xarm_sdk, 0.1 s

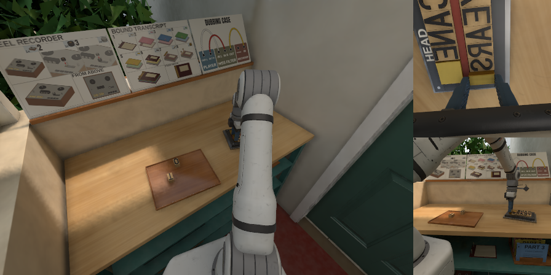R 619 -257 56, 0 1 -100, -99 13 0, 41. Base. Camera 2 123 695, 69 -24 -68, -33 -94 0
arm.set_servo_cartesian([618.7, -257.0, 56.2, 179.9, 0.8, -97.6])
arm.set_gripper_position(314)
base.move(0.0, 0.0, 0.0)

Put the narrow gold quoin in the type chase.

arm.set_servo_cartesian([618.9, -257.0, 47.9, 180.0, 0.7, -97.6])
arm.set_gripper_position(263)
base.move(0.1, 0.0, 0.0)
